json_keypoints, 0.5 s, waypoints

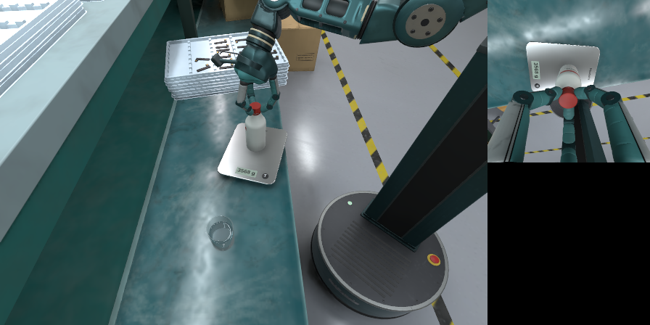R 310 -449 165, 1 0 -100, -100 -5 -1, 22, tips 0 -20 151, 16 9 150, -17 10 151. Camera 691 -82 584, -42 -47 -77, -71 70 -4
{"arm": {"points": [308.6, -448.9, 285.2, 330.8, -448.5, 165.4, 288.7, -450.5, 165.0], "thumb": [0.0, -20.4, 151.3], "index": [16.0, 9.2, 150.4], "middle": [-16.7, 9.7, 150.6]}}

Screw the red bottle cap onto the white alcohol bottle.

{"arm": {"points": [308.7, -448.7, 263.7, 320.7, -455.4, 143.6, 296.8, -440.4, 143.7], "thumb": [0.0, 0.4, 140.5], "index": [-10.0, -5.4, 133.9], "middle": [10.0, -5.6, 133.7]}}
